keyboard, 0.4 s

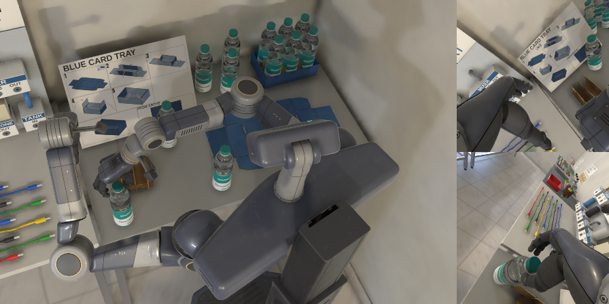R -224 1428 789, 0 100 0, -94 0 -35, 43, tips 15 17 124, 24 76 126, 6 75 125, -10 41 62, -22 39 56. L -327 1283 849, 0 100 0, 19 0 -98, 96, tips 15 12 123, 21 -106 124, 4 -106 125, -13 -107 122, -28 -104 102. Base. Camera 1635, 6 84 54, 100 -7 0

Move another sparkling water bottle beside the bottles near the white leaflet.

R> r13 x1 ring 0 0 2 little 1 0 3
